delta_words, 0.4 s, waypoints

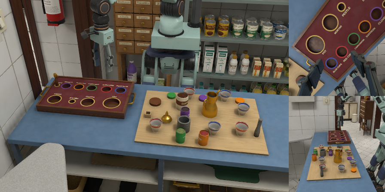R -195 716 1260, -3 100 -2, -74 -1 67, 75. Base. Camera 904, 0 58 82, 100 0 0

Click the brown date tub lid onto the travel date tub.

R right 134 down 42 near 35 tipaway 1 ccw 16 tipright 1 B500500500
